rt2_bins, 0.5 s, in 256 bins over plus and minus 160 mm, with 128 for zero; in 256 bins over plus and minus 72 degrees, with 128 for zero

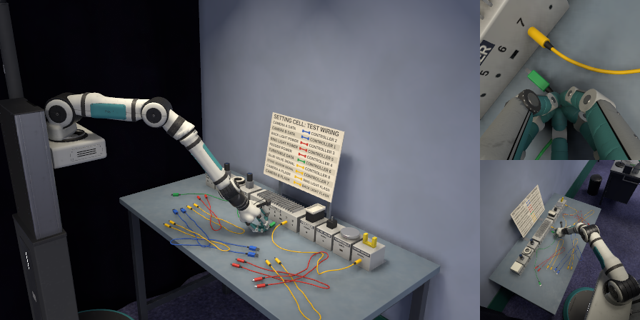R 665 -466 837, 59 -16 -79, -76 21 -61, 3, tips 0 -10 147, 11 -4 147, 6 7 146, -6 7 145, -11 -4 147. Base. Camera -459 -1714 1748, 59 73 -34, 78 -63 0

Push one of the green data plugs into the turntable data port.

0 106 124 128 128 128 138 248 128 126 128 129 128 129 129 129 129 128 129 129 126 127 129 128 128 128
